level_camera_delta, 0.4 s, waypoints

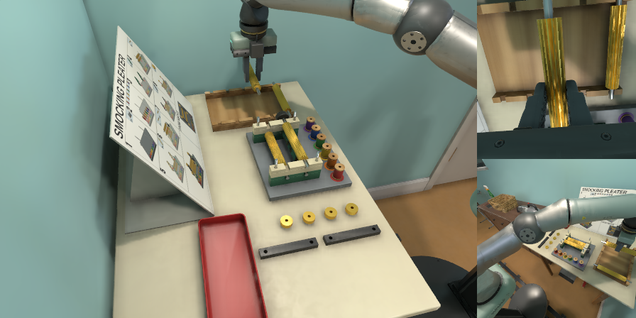R 32 491 807, -1 100 0, 98 1 20, 21. Camera 612, -1 71 71, 100 1 0

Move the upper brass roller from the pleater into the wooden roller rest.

R497529503500500500479
